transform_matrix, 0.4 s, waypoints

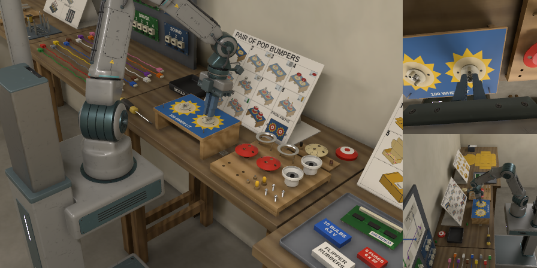R 413 -50 89, -24 1 -97, -1 -100 0, 10. Base. Camera -474 -1010 821, 56 63 -53, 75 -66 1
matrix: 0.970 -0.010 -0.243 0.413 -0.009 -1.000 0.006 -0.050 -0.243 -0.004 -0.970 0.089; gripper: 0.010
base: 0.000 0.000 0.000

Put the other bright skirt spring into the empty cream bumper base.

matrix: 0.973 -0.010 -0.231 0.413 -0.010 -1.000 0.003 -0.050 -0.231 -0.001 -0.973 0.077; gripper: 0.007
